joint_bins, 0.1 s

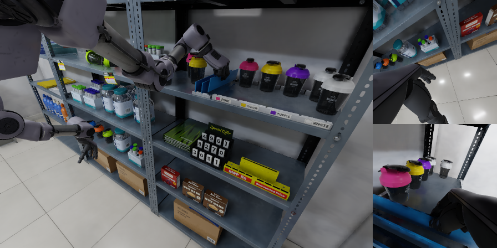R joints 51 -3 57 -44 -93 104, 687 -361 1324, 40 -8 -91, -20 -98 0, 0, tips 15 41 124, 21 54 126, 5 54 125, -11 40 63, -27 38 57. L joints 0 -3 63 -11 -56 14, 330 263 858, -50 0 -87, -85 -18 49, 96, tips 15 12 123, 26 -105 124, 5 -106 125, -16 -106 122, -40 -102 103. Torso joints 762. Base. Camera -137 -516 1529, 80 32 -50, 39 -92 3

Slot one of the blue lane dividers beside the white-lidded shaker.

126 130 138 132 126 119 0 128 128 128 128 128 128 128 128 128 128 128 128 128 128 127 128 128 128 128 128 128 255 128 128 128 128 128 128 128 128 128 128 128 128 128 128 128 128 128 128 128
